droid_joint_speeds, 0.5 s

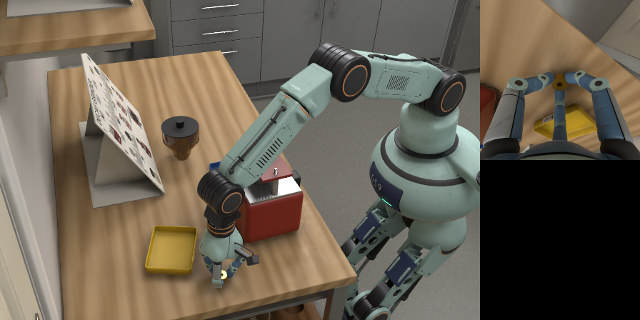R joints -13 53 66 -3 53 17, 596 146 19, -1 -1 -100, 100 -4 -1, 20, tips 0 -18 146, 16 8 146, -15 9 146. Torso joints 262. Base. Camera 895 928 1002, -31 -73 -61, -92 38 2

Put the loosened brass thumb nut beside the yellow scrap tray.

[0.00, 0.01, 0.00, -0.02, -0.02, 0.02, 0.96, 0.000, -0.009, 0.004, 0.012, 0.008, 0.008, -0.013, 0.007, 0.006, 0.000, 0.000, 0.000, 0.000]
